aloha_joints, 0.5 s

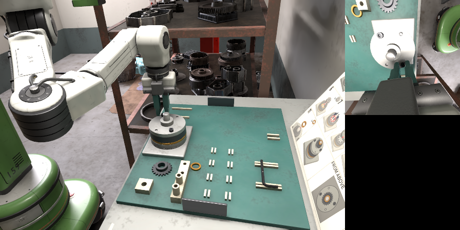R joints 60 75 -93 143 78 -100 166, 684 16 104, 0 0 -100, -99 -11 0, 17. Torso joints 355. Base. Camera 893 -651 507, -22 83 -52, 97 21 -8
[1.052, 1.316, -1.630, 2.501, 1.368, -1.740, 2.898, 0.18, 0.355, 0.000, 0.000, 0.000]

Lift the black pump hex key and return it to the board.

[1.036, 1.408, -1.572, 2.482, 1.476, -1.707, 2.795, 0.11, 0.356, 0.000, 0.000, 0.000]
